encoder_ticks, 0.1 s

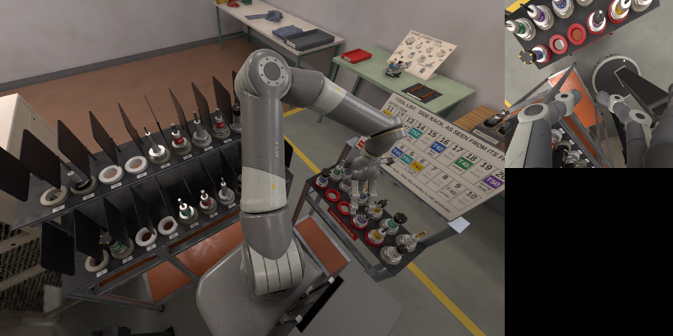R joints 29 50 -76 117 -103 -75 -73, 90 -464 1170, 1 1 -100, -79 62 0, 24, tips 0 -25 176, 30 124 157, 0 23 178, -30 124 157. Torso joints 979. Base. Head -40 52. Camera -2 107 1841, 47 -40 -79, -64 -77 0
2374,2616,1179,3382,882,1196,1212,24,0,-25,176,30,124,157,0,23,178,-30,124,157,979,0,0,2048,1592,2640

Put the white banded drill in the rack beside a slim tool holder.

2501,2655,1231,3323,906,1203,1181,25,0,-25,176,30,124,158,0,23,178,-30,124,157,979,0,0,2048,1592,2640
